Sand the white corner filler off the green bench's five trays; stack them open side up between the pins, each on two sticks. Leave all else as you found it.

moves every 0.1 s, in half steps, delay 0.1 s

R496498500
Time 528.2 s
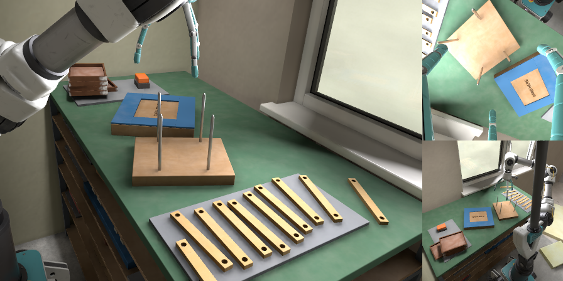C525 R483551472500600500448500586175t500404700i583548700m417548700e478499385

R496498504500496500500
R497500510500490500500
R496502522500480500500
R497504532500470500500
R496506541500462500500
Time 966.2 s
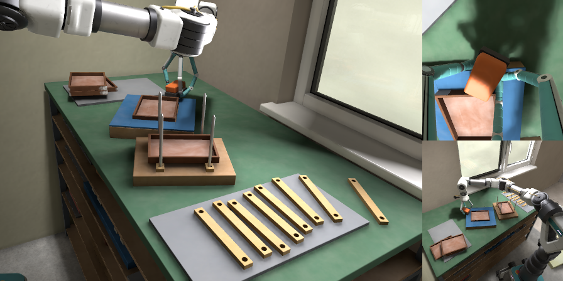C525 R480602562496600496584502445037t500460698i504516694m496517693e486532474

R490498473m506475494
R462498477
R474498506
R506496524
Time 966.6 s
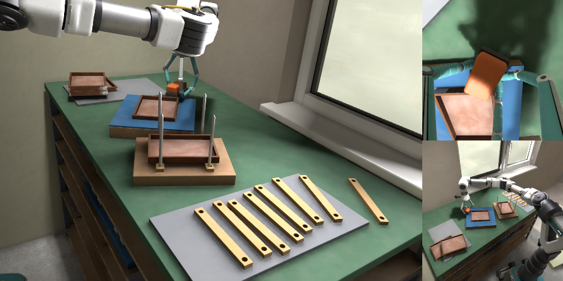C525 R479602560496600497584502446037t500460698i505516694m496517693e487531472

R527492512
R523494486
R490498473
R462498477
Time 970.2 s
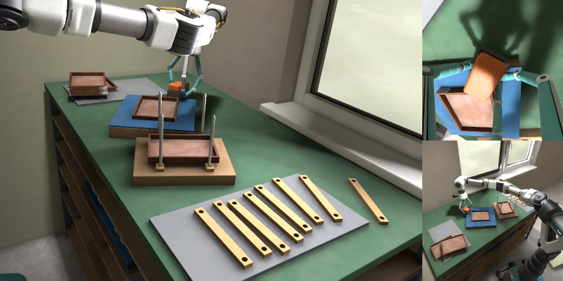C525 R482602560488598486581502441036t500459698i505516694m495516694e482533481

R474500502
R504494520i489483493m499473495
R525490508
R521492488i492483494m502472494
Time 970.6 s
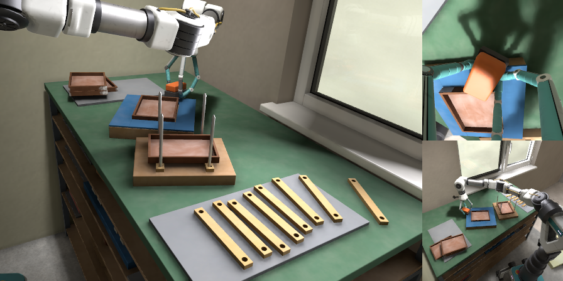C525 R480602561488598486581502441036t500459699i504515694m495516694e482533480

R488500475
R462502479
R474500502
R506494520
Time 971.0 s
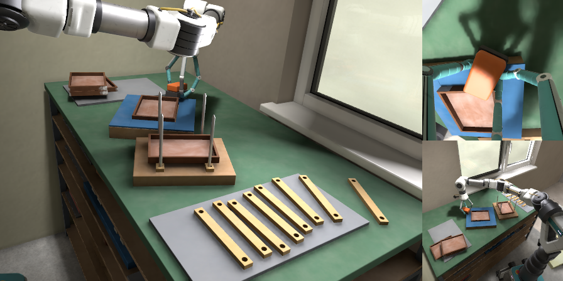C525 R479603559488598487581502441036t500458699i506514694m497515693e483533478

R527490508
R521492488
R488500473
R462502479
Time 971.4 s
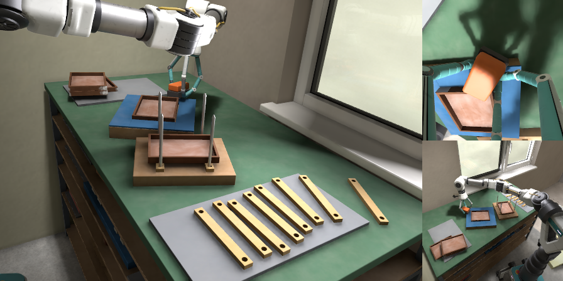C525 R482602560488598486581502441036t500458699i504515694m495515693e482533480

R474500502
R504492520i490484493m498473495
R525490508
R523492488i493483494m503472494
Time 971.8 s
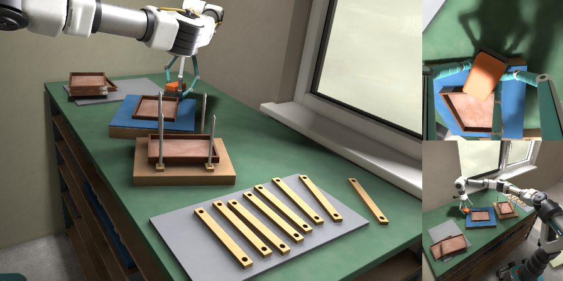C525 R480602561488598486581502441036t500458699i504515694m494515693e482533480

R490500475
R462502479
R474500500
R504494518m499473495
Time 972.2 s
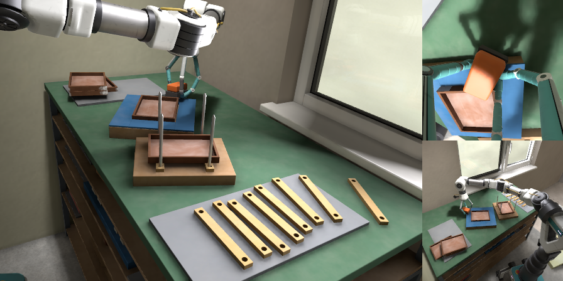C525 R479603559488598487581502441036t500458699i506514694m497515693e483533478

R527490508
R523492492m502472494
R496500476
R470502479
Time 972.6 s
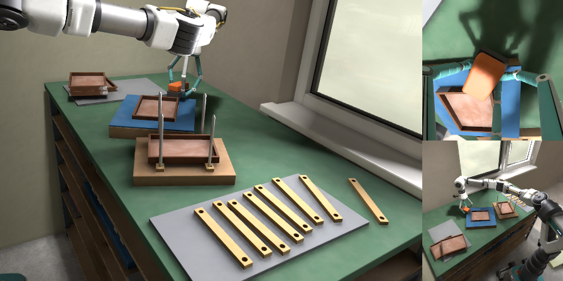C525 R482602560488598486581502441036t500458699i504515694m494515694e482533480

R460500504
R460496524500498500500
R450492525506490495500
R439492514513480493500i494484495
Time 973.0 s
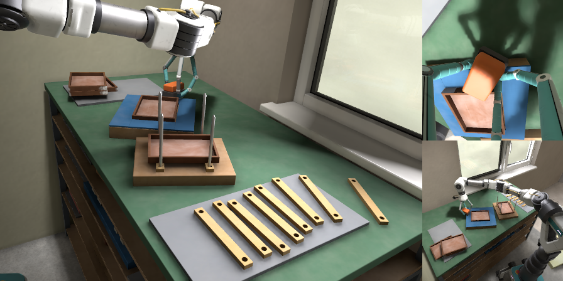C525 R477602561488598487581502442036t500458699i504514694m495515693e482533480

R425494495517472490500
R426492483519472490500
R442494485513478493500
hold
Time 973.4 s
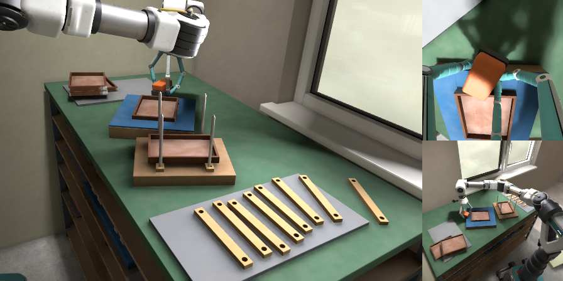C525 R466602562495600495589502454036t500458699i504514694m495515693e483534478

hold
hold
R498496498500500502500
hold
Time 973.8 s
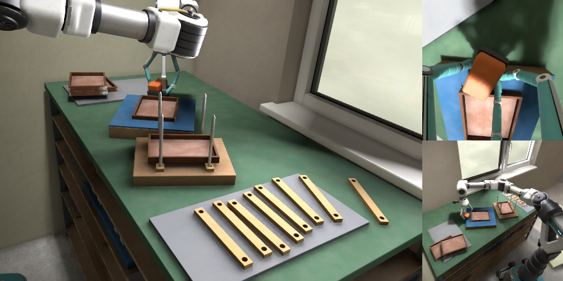C525 R464602561496600496590502457036t500458699i504514694m495515693e484533476

hold
R498496500502494500500
R496496504502486500500
R493496509500474500500
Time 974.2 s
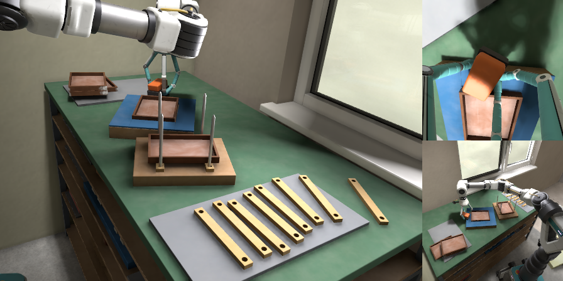C525 R464602561496600496591502459036t500458699i504514694m495515693e484533476

R489496513500466502500
R487496515500458502500i495484495m502471493
R485496515500454502500
R487496517500452502500
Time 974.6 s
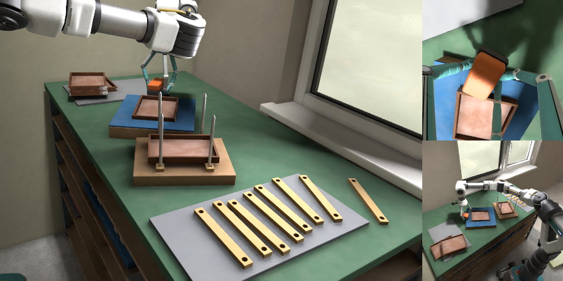C525 R462602564496600496597503477036t500458699i504514694m495515693e483534478

R485496517500452502500
R488496519500452502500
R487496517500452502500
R485496517500452502500i496484496m502471494
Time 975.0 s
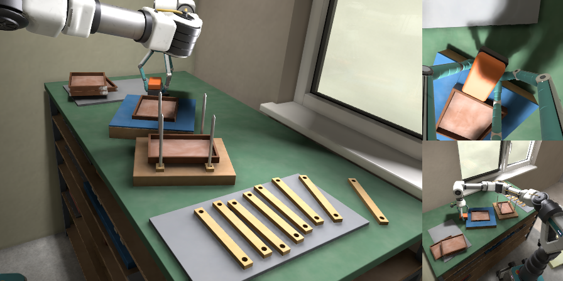C525 R460602567496600494600504505036t500458699i504514694m494515693e480535482

R485496517500452502500
R485496517500454502500
R487496515500458502500
R491496511500466502500
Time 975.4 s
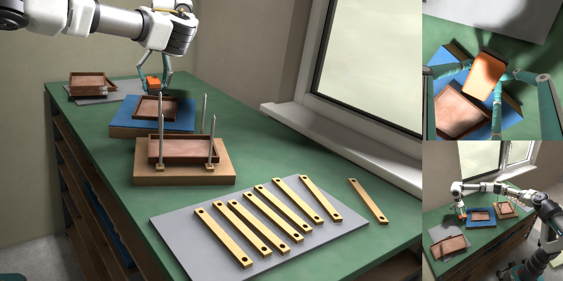C525 R458602570496600493595506531036t500458699i504514694m494515693e477535486

R493496507500474502500
hold
hold
R498496498
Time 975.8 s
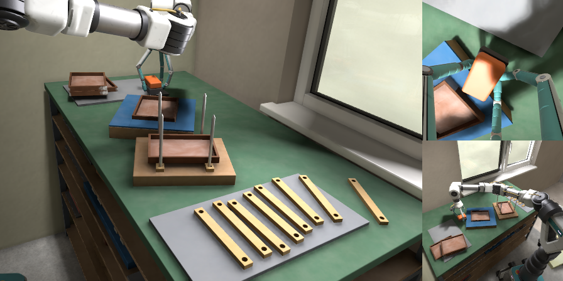C525 R458602572496600492589507544036t500458699i504514694m494515693e475535489

hold
hold
R475498486487492493500i497485496
R455498470477484488500
R449496448475484488500
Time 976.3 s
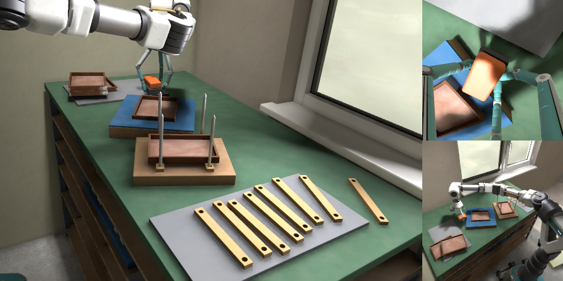C525 R456602571498599489589507546036t500458699i504514694m494515693e475535489

R466494435483488489500
R505496445
R539500468
R565506490
